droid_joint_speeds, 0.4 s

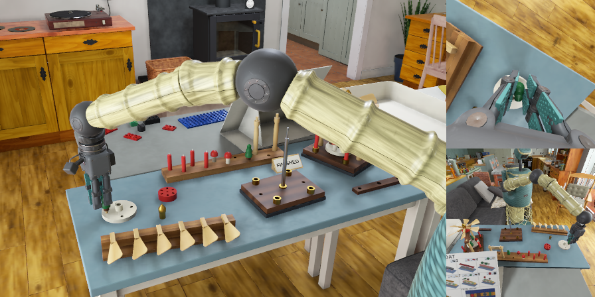R joints 117 -15 1 51 6 -65 -63, 978 1 63, 0 -1 -100, 96 -26 0, 18. Torso joints 476. Base. Camera 126 570 705, 55 -71 -45, -79 -62 1

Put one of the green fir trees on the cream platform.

[-0.06, 0.00, 0.00, -0.01, -0.01, 0.04, 0.00, 1.00, -0.001, 0.000, 0.000, 0.000]
